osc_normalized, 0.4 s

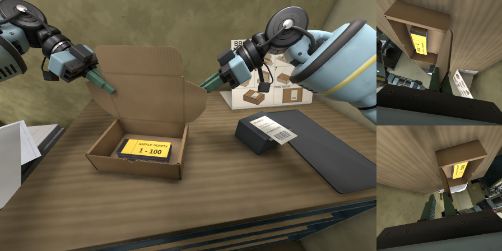R 592 -47 188, 9 76 -64, -99 13 1, 19. L 612 217 185, -9 -70 -71, 99 -14 1, 3. Base. Head -1 40. Camera 236 -2 355, 77 -1 -64, -2 -100 0

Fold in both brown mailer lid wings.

[-0.100, 0.168, -0.006, 0.000, -0.001, 0.006, -0.05, 0.000, 0.000, 0.000, 0.000, 0.000, 0.000, 1.00, 0.000, 0.000, 0.000, 0.000, 0.000]
